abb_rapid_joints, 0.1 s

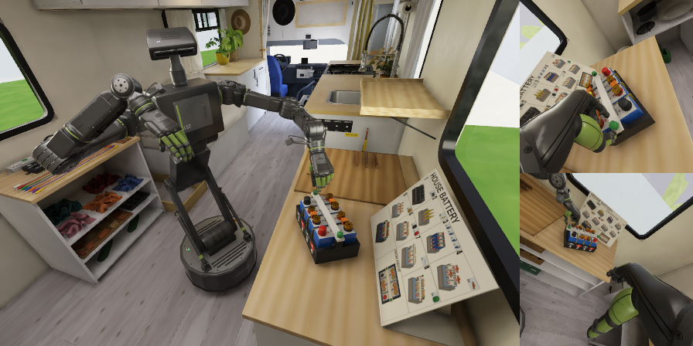R joints 86 62 -46 129 -91 96 -139, 381 -211 382, 0 -1 -100, 92 39 0, 96, tips 15 -12 123, 21 106 124, 4 106 125, -13 107 122, -28 104 102. L joints 71 38 -70 73 73 -56 0, 631 194 152, 0 0 -100, -85 53 0, 16, tips 15 -25 124, 16 -68 126, 6 -43 74, -10 -41 64, -21 -38 58. Torso joints 455. Base. Camera 1065 -418 726, -65 51 -56, 65 76 -7
T_ROB_R: MoveAbsJ [86.2,62.4,-46.1,129.0,-91.4,95.5,-139.0], vmax, fine, tool0;
T_ROB_R: g_MoveTo 96.0;
T_ROB_R: Set_thumb [15.0,-12.1,123.1];
T_ROB_R: Set_index [21.1,105.7,124.2];
T_ROB_R: Set_middle [4.0,106.3,125.3];
T_ROB_R: Set_ring [-12.5,106.7,121.6];
T_ROB_R: Set_little [-28.1,104.4,102.2];
T_ROB_L: MoveAbsJ [71.1,38.2,-69.6,73.3,73.3,-56.4,0.2], vmax, fine, tool0;
T_ROB_L: g_MoveTo 15.9;
T_ROB_L: Set_thumb [14.7,-25.0,124.0];
T_ROB_L: Set_index [15.9,-68.5,125.8];
T_ROB_L: Set_middle [6.5,-43.4,74.0];
T_ROB_L: Set_ring [-10.0,-41.1,64.0];
T_ROB_L: Set_little [-21.1,-38.5,58.2];
Set_torso [455.4];
Set_base [0.0,0.0,0.0];

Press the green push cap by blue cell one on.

T_ROB_R: Set_thumb [14.9,-12.0,123.1];
T_ROB_L: g_MoveTo 17.4;
T_ROB_L: Set_thumb [14.9,-24.8,124.0];
T_ROB_L: Set_index [15.6,-69.6,125.8];
T_ROB_L: Set_middle [6.5,-43.4,73.9];
T_ROB_L: Set_ring [-10.2,-41.1,65.4];
T_ROB_L: Set_little [-21.2,-38.7,59.2];
Set_base [-0.1,0.0,0.0];
